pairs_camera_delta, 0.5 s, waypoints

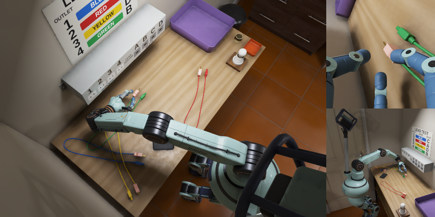R -175 -70 1248, 52 -52 68, -28 65 71, 32, tips 0 -24 147, 20 12 146, -21 12 146. Base. Camera 1978, 4 -39 -92

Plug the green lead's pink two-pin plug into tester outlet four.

position x=+18 y=-7 z=+42 rotation rx=-4.5 ry=-3.8 rz=+0.0 grip=-1 thumb thumb_x=+0 thumb_y=+0 thumb_z=+0 index index_x=+0 index_y=+0 index_z=+0 middle middle_x=+0 middle_y=+0 middle_z=+0 | base forward=+0 left=+0 turn_left=+0.0
